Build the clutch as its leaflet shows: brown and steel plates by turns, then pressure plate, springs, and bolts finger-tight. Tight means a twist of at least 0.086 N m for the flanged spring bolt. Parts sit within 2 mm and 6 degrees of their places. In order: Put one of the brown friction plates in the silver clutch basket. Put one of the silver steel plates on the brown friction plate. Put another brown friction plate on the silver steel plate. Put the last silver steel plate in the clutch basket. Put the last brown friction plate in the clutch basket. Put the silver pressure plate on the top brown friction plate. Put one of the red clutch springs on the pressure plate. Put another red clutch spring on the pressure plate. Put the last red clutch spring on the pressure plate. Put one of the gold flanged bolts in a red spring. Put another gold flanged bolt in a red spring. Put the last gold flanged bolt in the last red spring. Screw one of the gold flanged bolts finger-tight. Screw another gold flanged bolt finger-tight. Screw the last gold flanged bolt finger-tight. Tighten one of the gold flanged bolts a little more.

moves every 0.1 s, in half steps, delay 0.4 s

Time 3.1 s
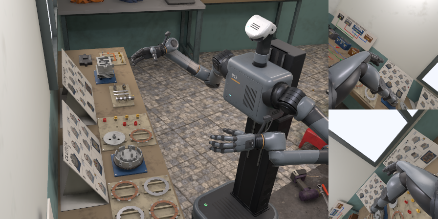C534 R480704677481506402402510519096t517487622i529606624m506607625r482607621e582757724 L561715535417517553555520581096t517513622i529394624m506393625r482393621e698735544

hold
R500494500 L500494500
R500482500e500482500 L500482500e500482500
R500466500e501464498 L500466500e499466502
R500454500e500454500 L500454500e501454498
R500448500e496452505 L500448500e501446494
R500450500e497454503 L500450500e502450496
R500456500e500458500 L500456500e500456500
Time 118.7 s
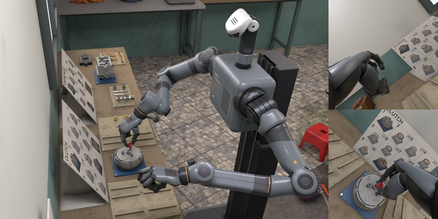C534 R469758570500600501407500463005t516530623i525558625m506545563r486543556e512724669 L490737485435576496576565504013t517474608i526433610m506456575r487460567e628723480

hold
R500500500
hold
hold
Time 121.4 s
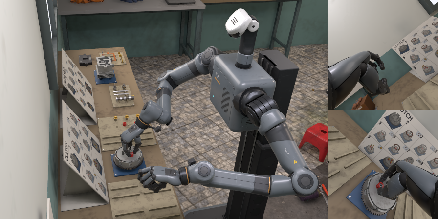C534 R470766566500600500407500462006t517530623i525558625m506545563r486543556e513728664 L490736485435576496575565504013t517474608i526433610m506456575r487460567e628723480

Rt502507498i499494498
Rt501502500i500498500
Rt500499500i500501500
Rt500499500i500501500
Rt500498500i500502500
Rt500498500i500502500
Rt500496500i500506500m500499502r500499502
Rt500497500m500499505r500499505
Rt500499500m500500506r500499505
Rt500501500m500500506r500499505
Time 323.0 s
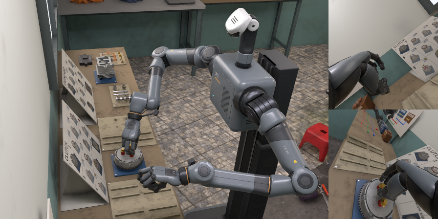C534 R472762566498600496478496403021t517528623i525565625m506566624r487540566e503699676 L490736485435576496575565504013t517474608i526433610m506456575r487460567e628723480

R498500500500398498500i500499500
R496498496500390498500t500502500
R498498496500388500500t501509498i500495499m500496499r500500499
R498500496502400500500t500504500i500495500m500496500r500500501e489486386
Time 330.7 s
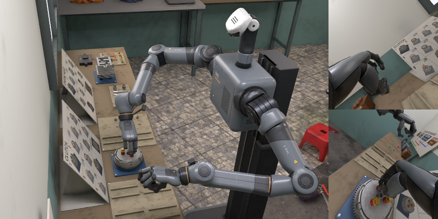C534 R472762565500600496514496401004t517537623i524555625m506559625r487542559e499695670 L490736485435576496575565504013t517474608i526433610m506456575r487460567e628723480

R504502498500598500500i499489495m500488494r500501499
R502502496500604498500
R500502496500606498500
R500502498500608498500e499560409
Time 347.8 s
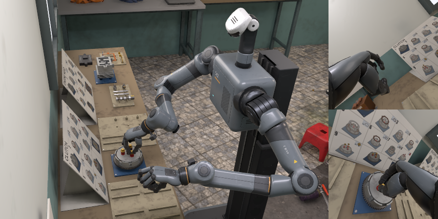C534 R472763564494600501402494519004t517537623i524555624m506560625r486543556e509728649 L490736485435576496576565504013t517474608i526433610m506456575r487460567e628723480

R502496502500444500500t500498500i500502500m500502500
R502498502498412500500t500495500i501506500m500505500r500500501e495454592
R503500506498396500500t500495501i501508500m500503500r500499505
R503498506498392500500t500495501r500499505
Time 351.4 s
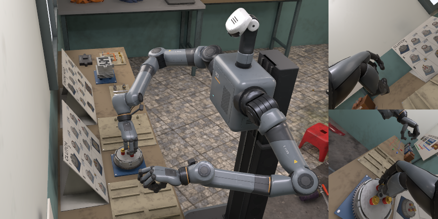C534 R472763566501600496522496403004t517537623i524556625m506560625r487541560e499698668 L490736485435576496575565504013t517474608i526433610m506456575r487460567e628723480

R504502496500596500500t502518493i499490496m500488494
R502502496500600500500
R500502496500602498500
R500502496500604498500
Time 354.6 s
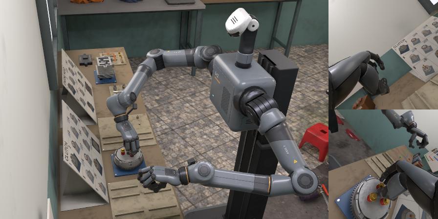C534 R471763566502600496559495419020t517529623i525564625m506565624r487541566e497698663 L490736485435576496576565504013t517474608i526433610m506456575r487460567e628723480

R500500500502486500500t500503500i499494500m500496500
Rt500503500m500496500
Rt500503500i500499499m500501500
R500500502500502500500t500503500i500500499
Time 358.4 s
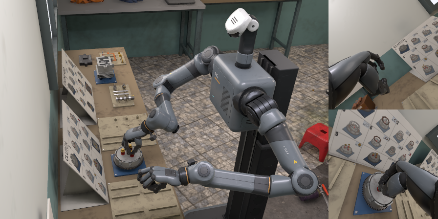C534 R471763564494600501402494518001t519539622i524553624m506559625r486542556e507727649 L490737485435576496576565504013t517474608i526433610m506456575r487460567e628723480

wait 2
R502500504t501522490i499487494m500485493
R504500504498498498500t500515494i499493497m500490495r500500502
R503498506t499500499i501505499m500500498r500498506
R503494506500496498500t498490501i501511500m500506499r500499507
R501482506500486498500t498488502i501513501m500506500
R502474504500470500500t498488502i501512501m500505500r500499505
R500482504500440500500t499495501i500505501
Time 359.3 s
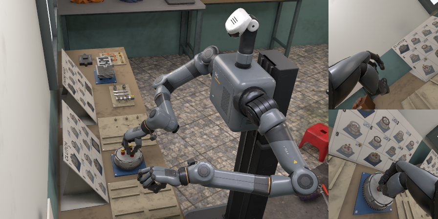C534 R472763564494600501402494517001t519539622i524553624m506560625r487542557e508727650 L490737485435576496576565504013t517474608i526433610m506456575r487460567e628723480

R499492508500412500500t500499500i500501500e499450594
R499496516498402500500i500499500m500500501r500500501e506438605
R498498522498400500500e511432597
R498500526498398500500i500499500m500499500e509424579
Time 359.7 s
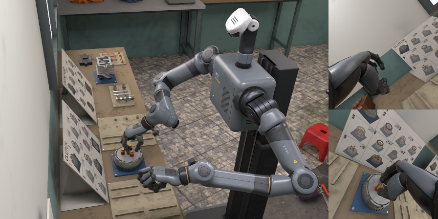C534 R472759564495600500400495500024t517527624i525567625m506566624r487540565e507725653 L490736485435576496575565504013t517474608i526433610m506456575r487460567e628723480

R496498526498400500500e499414556
R494500522498412500500
R490500519496424500500
R490500519498428498500
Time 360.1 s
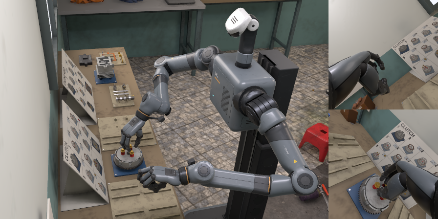C534 R471759567496600498420496440024t517527624i525567625m506567625r487540567e508713674 L490736485435576496575565504013t517474608i526433610m506456575r487460567e628723480

R492500517500428500500
R495500514500428500500
R495502512500420498500
R495502508498408498500
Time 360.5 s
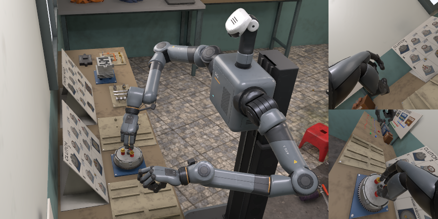C534 R470760573498600496482495402023t517527623i525566625m506566624r487540567e506696681 L490736485435576496575565504013t517474608i526433610m506456575r487460567e628723480

R498502504498410498500
R498502500500422498500
R500502498500446500500
R502502498502476500500
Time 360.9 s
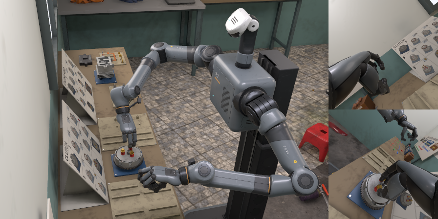C534 R469760576501600496532496405023t517527623i525566625m506566624r487540567e502694675 L490736485435576496575565504013t517474608i526433610m506456575r487460567e628723480

hold
R500500502
hold
R500502500500504500500t500501500
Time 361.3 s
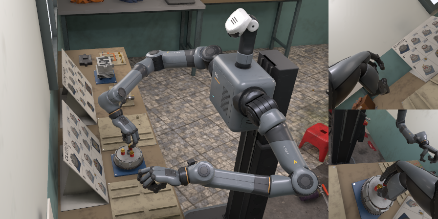C534 R469760576504600496578494437023t517527623i525566625m506566624r487540567e496698661 L490737485435576496576565504013t517474608i526433610m506456575r487460567e628723480

R500508500500514500500
R500512502500520500500t500502500i500498500m500499500
R502510502500522500500t500506499i500496499m500497499r500500499
R502506502500516500500t500504500i500495500m500495500r500501500e505496515
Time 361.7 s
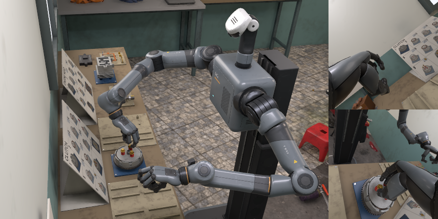C534 R469761576504600497579495439023t517527623i525566625m506566624r487540567e496698660 L490736485435576496576565504013t517474608i526433610m506456575r487460567e628723480

R500504500t500504500i500495500r500500501
R500500498498502500500i500496500m500496500r500500501
Rt500503500i499495500m500501500
R500500500t500503500i500495500
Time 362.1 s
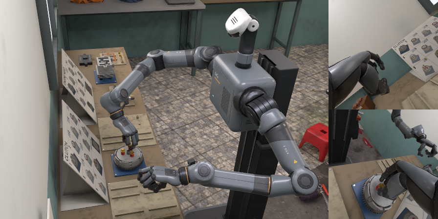C534 R469763576503600497570495429019t517529623i525564625m506565624r487540567e497699663 L490736485435576496575565504013t517474608i526433610m506456575r487460567e628723480

Rt500504500i500495500
Rt500499500i499494500
Rt500506498i500496498m500497499r500500499
R500502500500508500500r500500498
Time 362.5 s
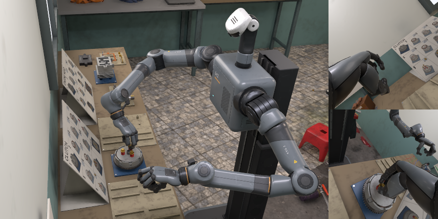C534 R469763576504600496568495427010t517534623i524558625m506562624r487540567e498699665 L490737485435576496576565504013t517474608i526433610m506456575r487460567e628723480

R498502502500524500500t501508498i500496498m500495499r500500497
R500502500500546500500t501508498r500500497
R502502500502568500500t501508498i500494498m500495498r500500497e523480556
R502502500502580500500t501509498
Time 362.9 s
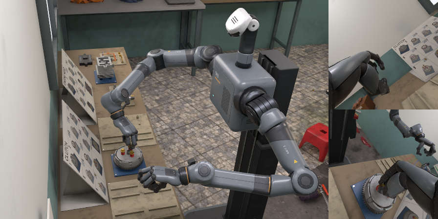C534 R469763576504600496567495426007t517535623i524555625m506561624r487540567e498699664 L490736485435576496575565504013t517474608i526433610m506456575r487460567e628723480

R500504500500578500500
R500504500498574500500t502510497i499493498m500494498r500501499
R502502500498572500500t502512496i499492497m500493497r500501498e531520537
R502504498500572498500
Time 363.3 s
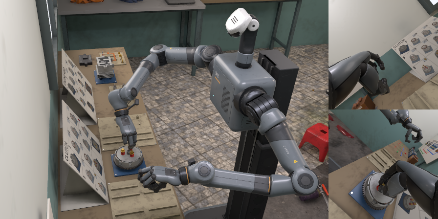C534 R469763576501600496533496406005t516537623i524555625m506561624r487540563e501696673 L490736485435576496575566504013t517474608i526433610m506456575r487460567e628723480

R502504498500578498500t502514495i499491497m500491496
R502504498500584500500
R500502498500580500500t503516494i499490496m500490495r500500499
R498502500500572500500
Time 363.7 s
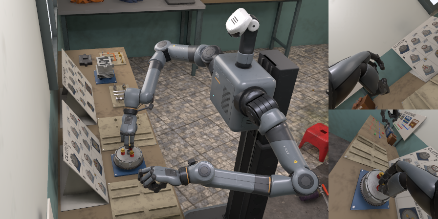C534 R470763576499600496484495401004t517538623i524555625m506561625r487541562e507695682 L490736485435576496575566504013t517474608i526433610m506456575r487460567e628723480

R498502500500560500500t503517494i499489496m500488495
R498502500500548500500t503518493r500501499
R498502502502542500500t503520492i499488495m500488494
R500502502502542500500
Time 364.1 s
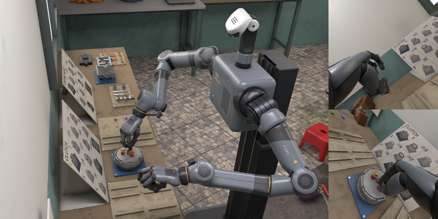C534 R470763575497600496426495433003t516538623i524554625m506561625r487541560e512709683 L490736485435576496576565504013t517474608i526433610m506456575r487460567e628723480

R498502502500542500500t504522491i499487494m500487493r500500499
R498502502500540498500
R498502502502540498500t504524490i499486494m500486493r500500499
R498502502502540500500
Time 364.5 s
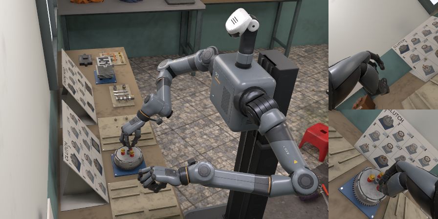C534 R470763575495600498408495460003t517538623i524554625m506560625r487542559e512718676 L490736485435576496576565504013t517474608i526433610m506456575r487460567e628723480

R500502504500528500500t504526489i499485494m500485493r500501499
R500502504500512498500
hold
hold
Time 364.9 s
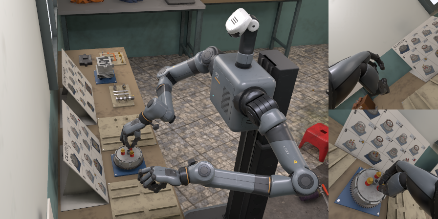C534 R469763575495600500400495495003t517538623i524554625m506560624r487542558e512724668 L490736485435576496575565504013t517474608i526433610m506456575r487460567e628723480

R500500502500500500500
hold
hold
hold
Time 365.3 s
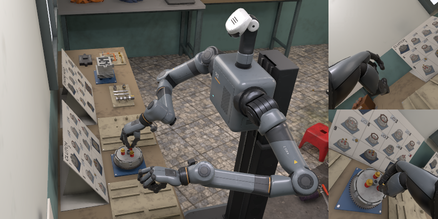C534 R469763575495600500400495504003t517538623i524554625m506560625r486543557e512727664 L490737485435576496575565504013t517474608i526433610m506456575r487460567e628723480

Rm500484492r500500499
R500500502500500500500
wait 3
Rt503516494i499491496m500490495
R500500504500498498500t500503499i500498499m500498499
R500502504t500499500i500501500m500501500
Rt500499500i500501500m500502500
R500502504t500498500i500502500m500503500
Rt500498500i500503500m500503500
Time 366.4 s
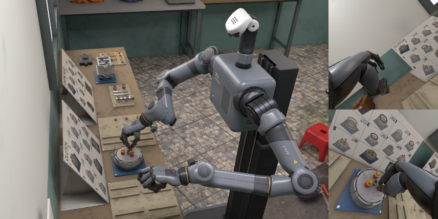C534 R469763575494600500400494505003t516538623i524554625m506560625r486543556e512727663 L490737485435576496575565504013t517474608i526433610m506456575r487460567e628723480

Rt500492500i501511500m500507500r500499503
Rt500490500i501514500m500505500r500498506
R500500500500498500500t500490500i501513499m500502500r500497507
Rt500497500i500503500m500499500r500499506
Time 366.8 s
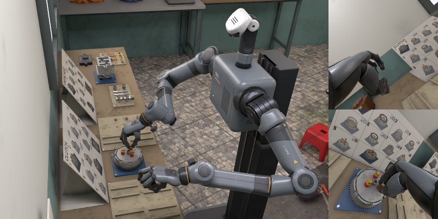C534 R469763575495600500400495505008t517535623i524556625m506563625r486543556e512727664 L490736485435576496575565504013t517474608i526433610m506456575r487460567e628723480

Rt500501500i500498500m500498500r500500504
Rr500500503
R500498500i500498500
R500494500i500499500
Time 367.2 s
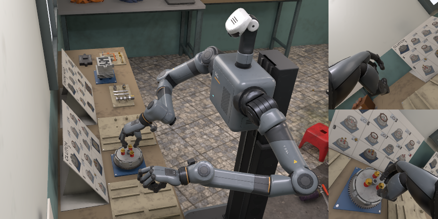C534 R469763575495600500400495504027t516525623i526570624m506568625r487540563e512727664 L490736485435576496576565504013t517474608i526433610m506456575r487460567e628723480

R500492500
R500490500
R500492500
hold
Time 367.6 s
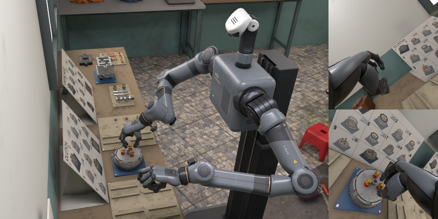C534 R469763575495600500400495504023t517527623i525567625m506566625r487540567e512727664 L490736485435576496576565504013t517474608i526433610m506456575r487460567e628723480

hold
R500492500500484500500
R500486500500464500500
R498488500500432500500
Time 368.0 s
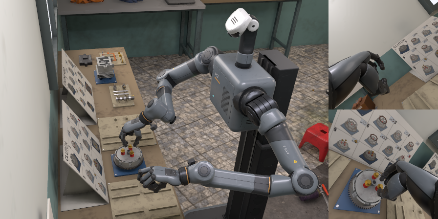C534 R469761575495600500400495504023t517527623i525567625m506566625r487540567e511726664 L490736485435576496576565504013t517474608i526433610m506456575r487460567e628723480

R494494497498402500500e505436579
R491496493498390500500
R485498491498390500500
R483500488498402500500
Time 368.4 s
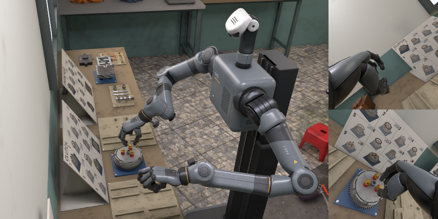C534 R469759575495600500401495484023t517527623i525567625m506566625r487540567e511724667 L490737485435576496575565504013t517474608i526433610m506456575r487460567e628723480

R483498488496414500500
R483500490498420500500
R481500490498422500500
R485500489498422500500
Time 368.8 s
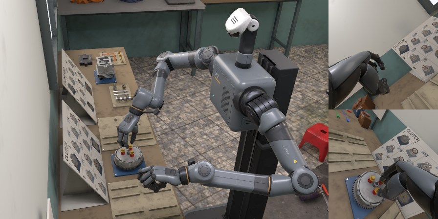C534 R467759573497600497444496417023t517527623i525567625m506566625r487540567e510709680 L490736485435576496575565504013t517474608i526433610m506456575r487460567e628723480

R487500489498418500500
R489502491500404498500
R493504491500398498500
R497504494500414498500
